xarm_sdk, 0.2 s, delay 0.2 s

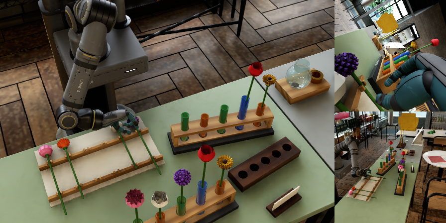R 436 22 65, 26 48 -83, 0 87 50, 8, tips 13 25 104, 13 54 105, 6 37 62. Base. Camera 1240 -207 1102, -60 26 -75, 40 92 0
arm.set_servo_cartesian([436.2, 21.8, 65.3, 149.0, 13.4, 172.4])
arm.set_gripper_position(88)
arm.move_thumb(13.0, 24.8, 104.1)
arm.move_index(12.7, 54.5, 105.1)
arm.move_middle(5.6, 36.9, 62.2)
base.move(0.0, 0.0, 0.0)

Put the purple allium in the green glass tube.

arm.set_servo_cartesian([439.4, 29.0, 55.1, 149.1, 13.4, 172.4])
arm.set_gripper_position(87)
arm.move_thumb(13.0, 24.9, 104.6)
arm.move_index(13.1, 54.1, 105.6)
arm.move_middle(5.5, 37.1, 61.8)
base.move(0.0, -0.1, 0.0)
